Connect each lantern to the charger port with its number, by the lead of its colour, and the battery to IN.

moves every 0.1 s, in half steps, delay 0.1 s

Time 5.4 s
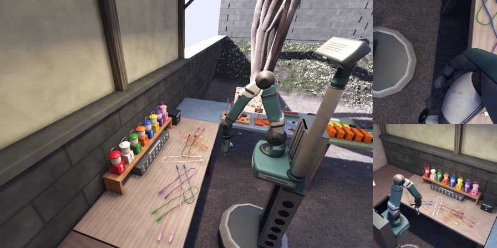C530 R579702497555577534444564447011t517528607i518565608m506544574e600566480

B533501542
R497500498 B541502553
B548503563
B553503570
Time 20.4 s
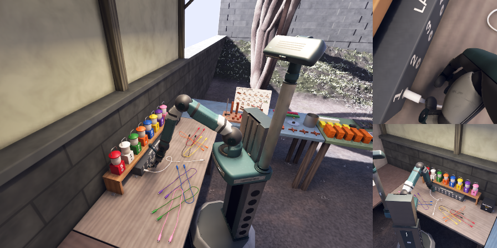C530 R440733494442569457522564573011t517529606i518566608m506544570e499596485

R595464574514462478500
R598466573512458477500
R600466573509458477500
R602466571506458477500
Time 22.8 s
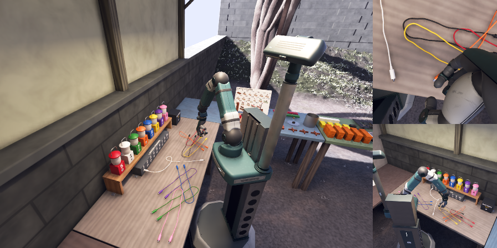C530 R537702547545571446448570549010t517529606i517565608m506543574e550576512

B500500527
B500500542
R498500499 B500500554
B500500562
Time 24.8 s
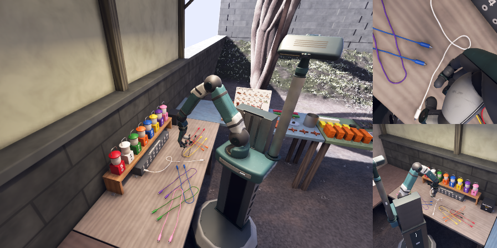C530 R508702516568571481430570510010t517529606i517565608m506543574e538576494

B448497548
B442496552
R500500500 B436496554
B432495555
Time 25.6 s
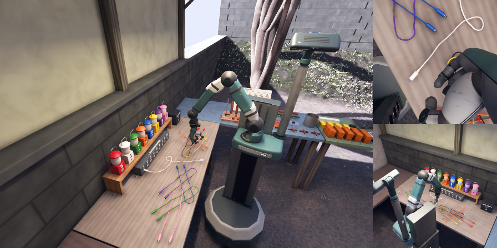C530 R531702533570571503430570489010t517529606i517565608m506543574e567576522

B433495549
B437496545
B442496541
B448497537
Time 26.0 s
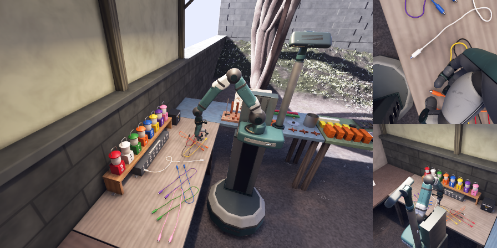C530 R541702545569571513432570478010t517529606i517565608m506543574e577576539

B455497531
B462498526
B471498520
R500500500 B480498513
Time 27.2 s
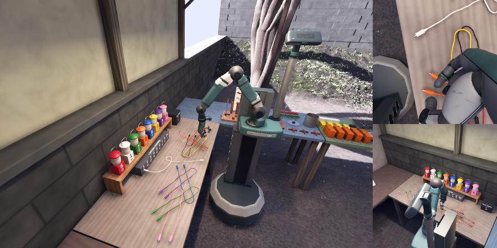C530 R546702555568571520435570472010t517529606i517565608m506543574e583576553

hold
hold
R499504504498492499500 B500500500
R499508509498482496500
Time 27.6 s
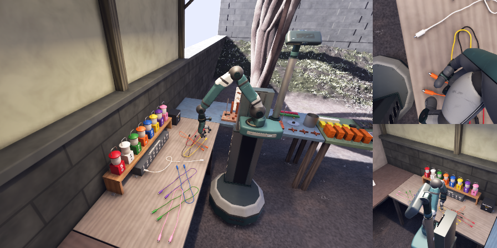C530 R546702556567571521436570470010t517529606i517565608m506543574e583576553

R497516518493468493500
R496522526490454490500
R494526533487444488500
R494530535483438485500
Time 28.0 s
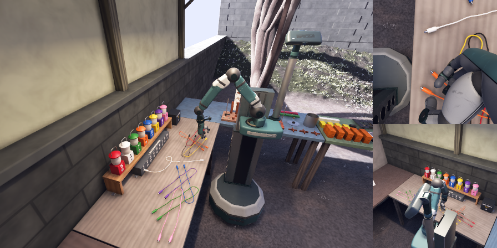C530 R545707562563568537454571447010t517529606i517565608m506543574e577581555

R496532536481438486500
R496532536478438486500
R497530535475438487500
R499530536472438487500
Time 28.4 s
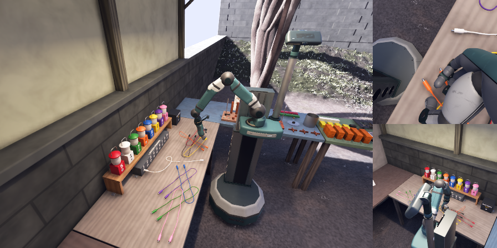C530 R543713570549570552491563423010t517529606i517565608m506543574e570589559

R499530536471440489500
R499530536470442490500
R497530538467444491500
R497530538464446491500
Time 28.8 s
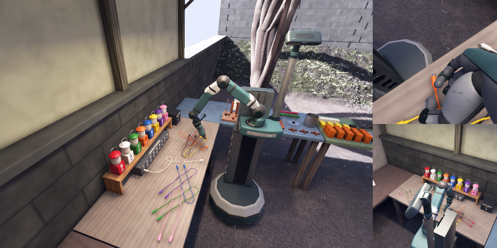C530 R543720579532579552531543415010t517529606i517565608m506543574e565597565

R499530536463446493500
R499530536461448496500
R500530537458450497500
R499530539458454497500
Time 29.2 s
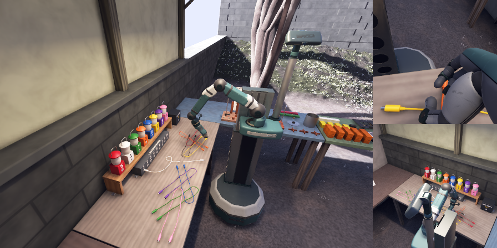C530 R542727587519591536564517425010t517529606i517565608m506543574e562605572

R498534533461460499500
R498536526467466501500
R499534514480480500500
R499530504
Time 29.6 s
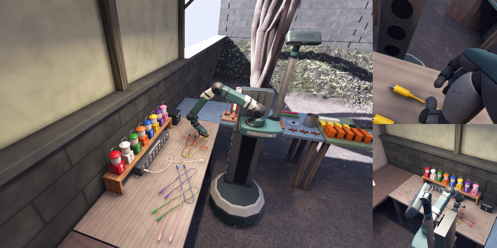C530 R542735593513598517580500440010t517529606i517565608m506543574e560614578

R500520497
hold
hold
hold
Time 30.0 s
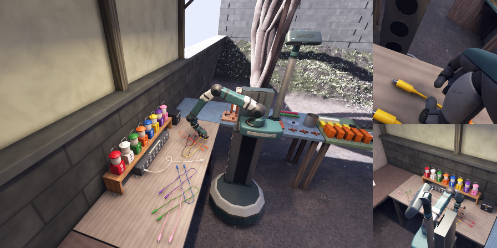C530 R542737592513598517580500440010t517529606i517565608m506543574e559616578

R508504506500502500500
R515512513500504500500
R525524520500508500500
R530532524500510500500
R526534522500508500500
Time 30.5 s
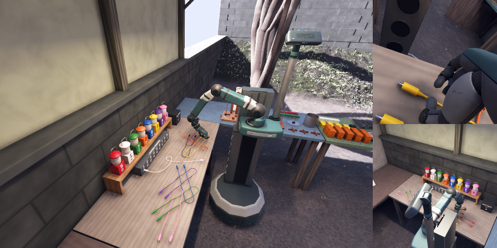C530 R545741595513598516577500437010t517529606i517565608m506543574e560618583

R521534515500506500500
R511528508500504500500
R505520504
R500512500
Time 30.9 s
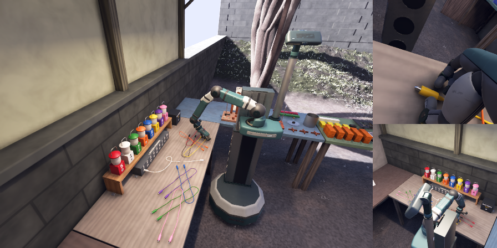C530 R549748598514598515575499433010t517529606i517565608m506543574e560622586

hold
hold
Rt500504501i501495501
R501504498
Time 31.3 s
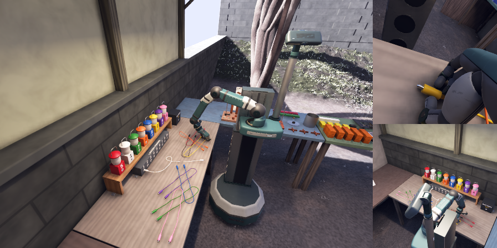C530 R549748598514598515575500433009t518530606i518564608m506543574e560623586

hold
Rt500503500i500495500
Ri500495500
Rt499498500i500495500
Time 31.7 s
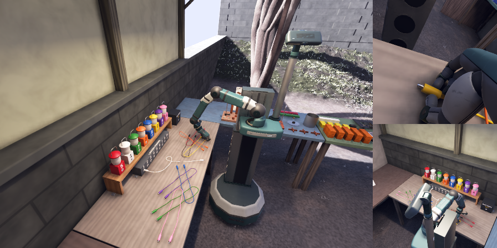C530 R549748598514598515575500433003t518533606i518559608m506543574e560622586

Rt500499500i500499500
Ri500499499m500500498
R497504500503502500500t500502499i500499499m500500497
R497504500505508496500t500502500m500500497
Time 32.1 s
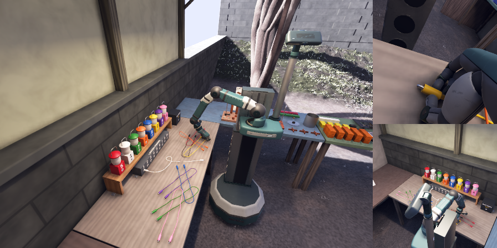C530 R549748598514598516574500433003t518533605i518558607m506543573e560623586

R497504500510516490500m500500497
R497504500516524482500
R498506499520532475500
R498506499524534470500m500500498
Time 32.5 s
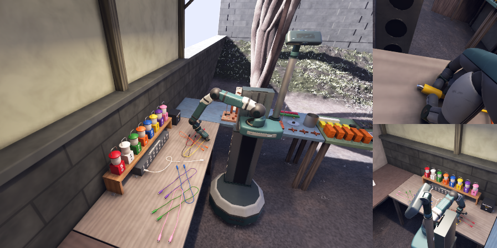C530 R549748599529593522562499422002t518534605i518558607m506543570e558627586

R498506499523534468500
R497506500522530466500
R499506502516522472500
R500506500510514480500
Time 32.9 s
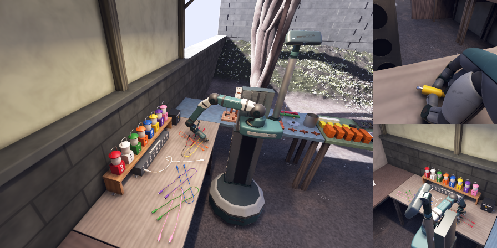C530 R550748599554580526544500410002t518534605i518558607m507543568e557639586

R500506500505508489500
hold
hold
R501502498t500501500i500497500
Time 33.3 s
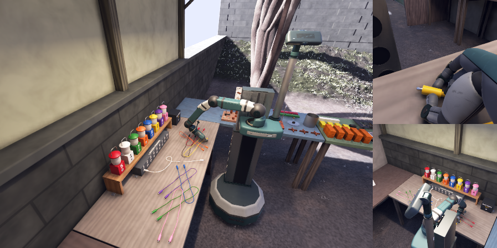C530 R550748599559577526541500409002t518534605i518558607m507543568e557642586

R501496498t500505498i501494498
R500486500t501509496i502490496m500501498
R500470500t501508496i502491495m500500497
R500444500t500506497i501494497
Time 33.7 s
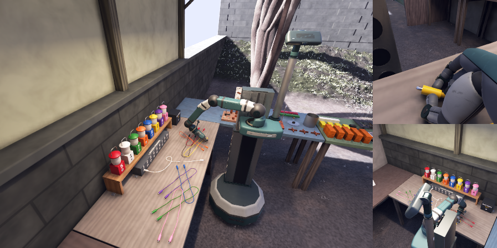C530 R550745599559577526541500409001t518534606i519556607m507544567e557639586

R500422500503502500500t500505498i500496498m500500497
R493398500513508499500i500495498
R484382498524516498500m500501498
R475390497540530497500t501507497i501493497
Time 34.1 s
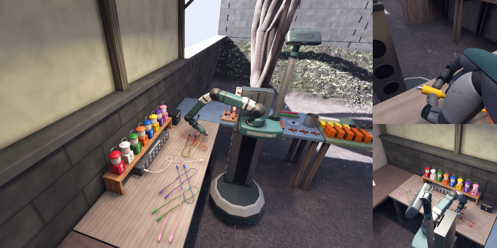C530 R549724599560574530536509407001t518534606i518557608m507544564e559620584

R468410497554542497500t501508496i502492496m500501499
R465430497558550498500t501509495i502491495
R465444497554552500500t501510495i502490495
R465450497553554502500t501511494i501489494
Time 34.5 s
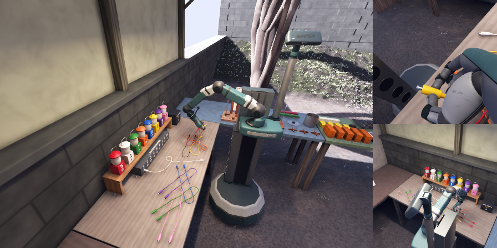C530 R542707598572560534504546411001t518534606i519556608m507545563e563608580

R465452497550558502500
R467452498549560504500i502490494
R467452498545560506500
R467450498543562506500
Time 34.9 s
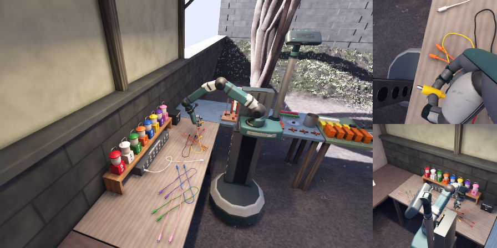C530 R535697597583552520469573439001t518535606i519556608m507545563e567600578

R468450497540564507500
R468452497539566508500
R468452497536566509500
R471454496530564510500
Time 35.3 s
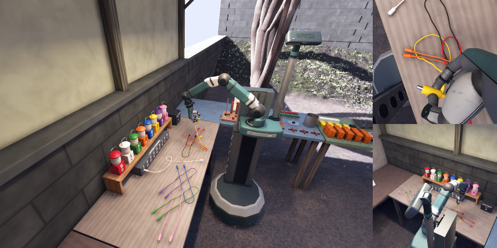C530 R528686595584554494446582483001t518535606i519556608m507545563e571593576

R474458496526556509500
R481470496519542509500t501507497i501493497
R490482497511526505500t501504498i501496498
R496492499505512504500
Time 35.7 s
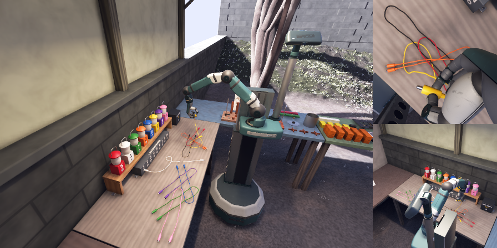C530 R523680593576561477441579513001t518534606i518557608m507545563e576587574

Ri501495497
hold
hold
hold
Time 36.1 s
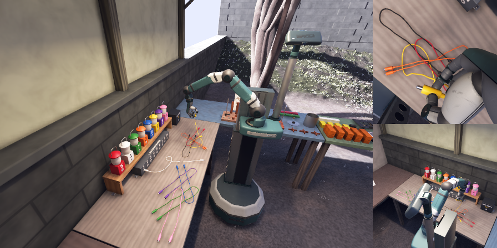C530 R523679593575561476440579515002t518534606i518557608m507545563e576587574

B502500497
B509500490
B519500480
B529499470
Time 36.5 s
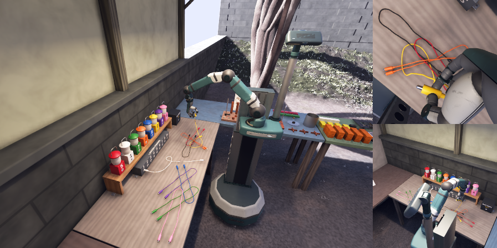C530 R523679594574561474441579516002t518534606i518557608m507545563e575587572

B538499461
R500500500 B546498453
B553498445
B559497437
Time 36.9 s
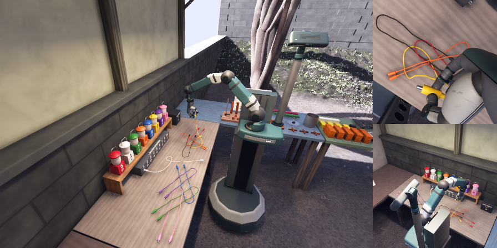C530 R523679591570561464444579524002t518534606i518557608m507545563e572587562

B564496432
R500500500 B568496428
B569496428
B569495427
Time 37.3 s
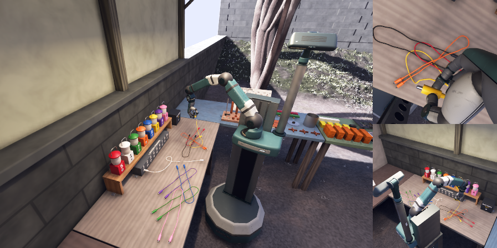C530 R522679587561561450450579536002t518534606i518557608m507545563e564587549

B568495428
R499500502498502499500 B565496433
B561496437
R499500502500500500500 B555497441
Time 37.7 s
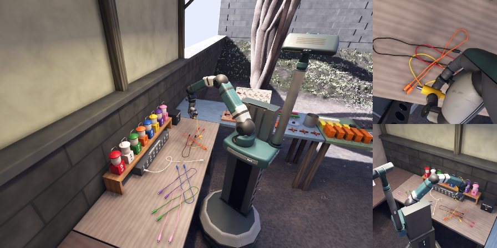C530 R521679583549561438459579545002t518534606i518557608m507545563e554587538

B549497449
R500500500 B541498458
B532498467
B522499478
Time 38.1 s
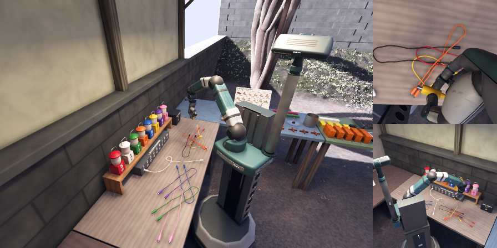C530 R519679581541561432466579550002t518534606i518557608m507545563e546587532

R502500501 B512499488
hold
R500498500
hold
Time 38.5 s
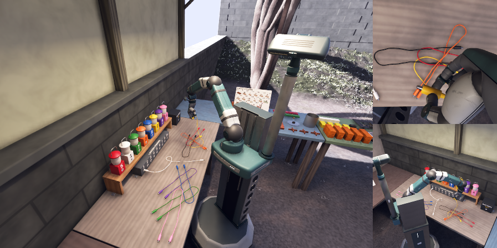C530 R518679580539561431466579551002t518534606i518557608m507545563e544587530

hold
hold
hold
hold
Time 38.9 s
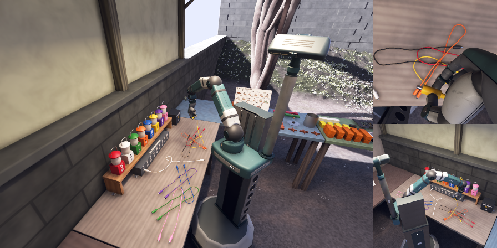C530 R519679581539561431467579551002t518534606i518557608m507545563e544587531

hold
R490506490503504500500
R476516478507510497500
R458530459512520497500
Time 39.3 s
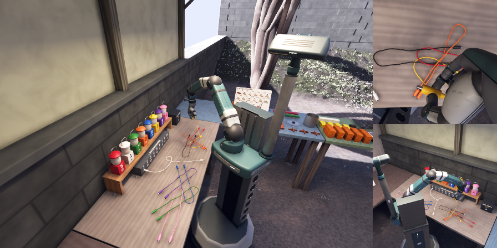C530 R516681579537562431469578554002t518534606i518557608m507545563e544586529

R442542441518528499500
R430550427520534500500i501494496
R424554420520536502500t500506498i501493496
R423556419521536505500t501507497i502492495
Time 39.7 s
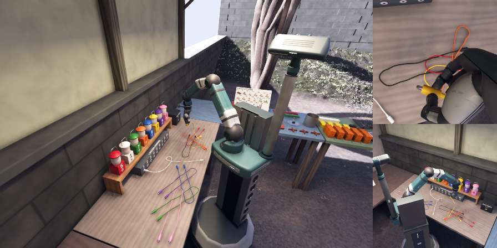C530 R501692564522571433484570570002t518534606i518557608m507545563e538581521

R423556415520536507500t501508496i502491495
R425558413517536510500t501510495i502490494
R427558413515536513500t501511495i502489494
R427556413514534515500
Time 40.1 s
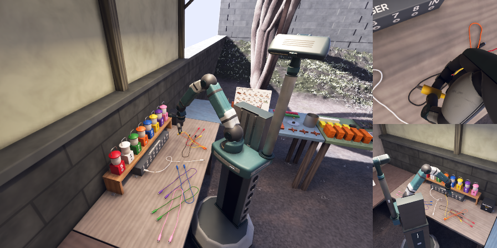C530 R484704546500580440499560580001t518534606i519556607m507545563e531580512

R429556411510534517500
R428558408509534519500
R429560407505532521500
R430558405502532521500
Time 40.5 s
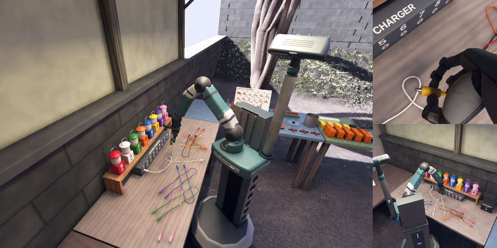C530 R468717527476582448511556582001t517534606i524555607m507545563e520583505

R432558403498532523500
R434560400497532525500
R436560401492530524500t503511494
R436560411491528523500
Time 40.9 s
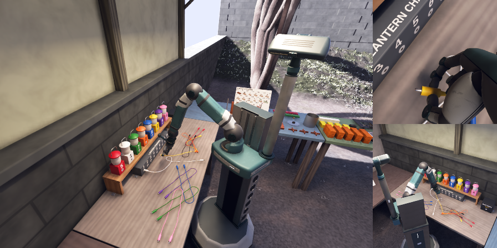C530 R453729507451574454520561577001t517534606i524555607m507545563e507592496

R437560427490524520500
R449552458493516513500
R461540489t504511494
R475526504499502502500
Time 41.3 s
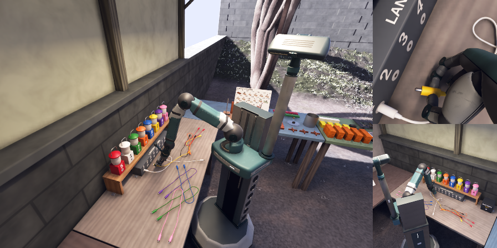C530 R442740497439567457523567571001t517534606i524555607m507545563e498603491

R485514504t504508496i496493496
Rt503505498i496496498
hold
Rt501505497i500496498
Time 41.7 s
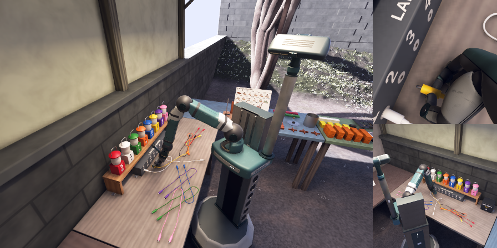C530 R440742497439566457523567571002t520534606i519556608m507545563e497606491

hold
R499500502
R491500506
R481500509
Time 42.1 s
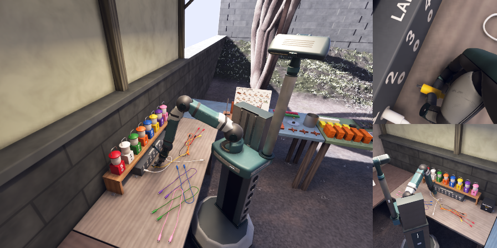C530 R439742498439566457523567571002t520534606i518557608m507545563e497606491

R476500510
R476500510
R481500509
R488500506
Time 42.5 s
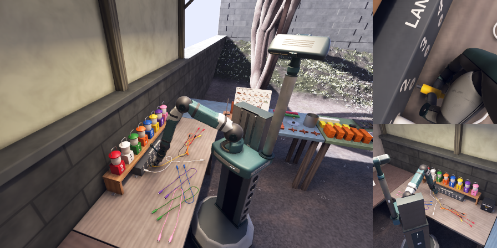C530 R434742500439567457523567571002t520534606i518557608m507545563e496608492

R489500505t499505498
R490500503500500500500
R493500503
Rt501506498i501494497
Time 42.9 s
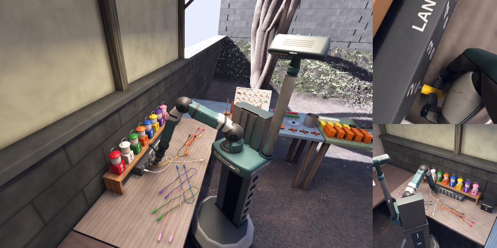C530 R433742501439567457523567571002t518534606i518557608m507545563e496608492

Rt501507497i501493496
Rt502508497i502491496
R494498501t502511494i503488493
R490498500t503520488i504481487m500500501
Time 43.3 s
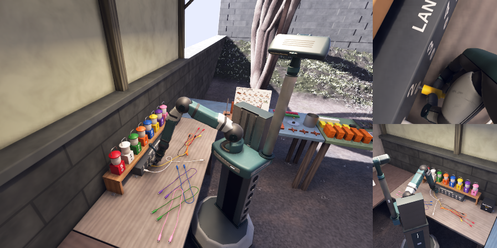C530 R433742501439567457523567571001t518534606i518556608m507545563e496608492

R486496499t504526482i506476481
R482496501t504527482
R479496502i506476481
R477494501m500500499
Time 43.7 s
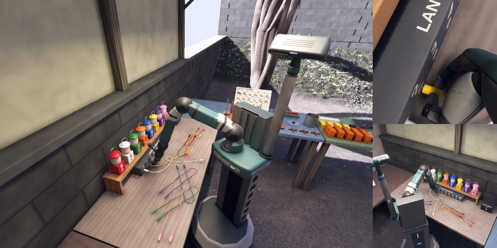C530 R432742500439567457523567571000t517536605i519556607m507545564e495609492

R474492501500498503500i506475481
hold
R482492501
hold
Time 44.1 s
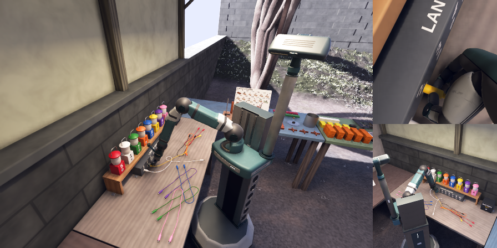C530 R430742500439567457523567571000t517537605i518557608m507545563e495609491

hold
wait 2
R484494501t502514492i503485491
R486494502t501500500i500499500
R490496500500498500500t500498500i500501500
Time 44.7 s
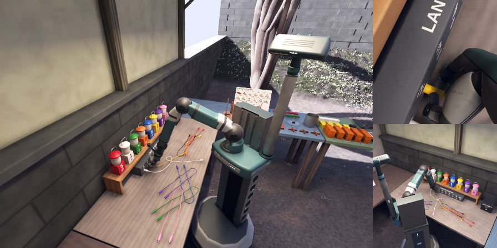C530 R430741501439567457523567571000t516536605i518558608m507545563e495609491

R497498500500500500500t500496500i499503500
R510496503t500492501i499506499m500499503
R525488506500502500500t500491501i499507499m500499507
R539474511500504500500t501496501m500498507
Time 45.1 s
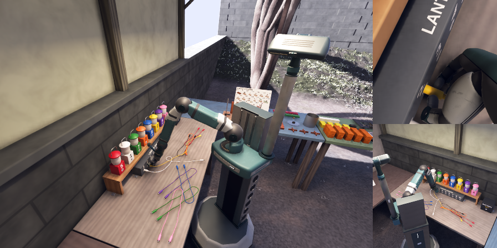C530 R432740501439567458523567571010t517529606i518564608m507544565e496607492

R549462518501502498500i500501500m500499507
R557448531510488500500m500500505
R562438540520470502500t500501500
R562442545528458503500m500501502
